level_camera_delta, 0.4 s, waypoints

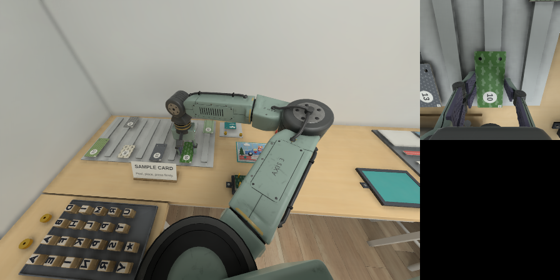R -104 506 412, 0 100 0, 100 0 -8, 55. Base. Head -11 47. Camera 1335, 0 73 69, 100 0 0

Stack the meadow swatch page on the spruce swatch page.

R521436488500487500492 B500500500 E500500
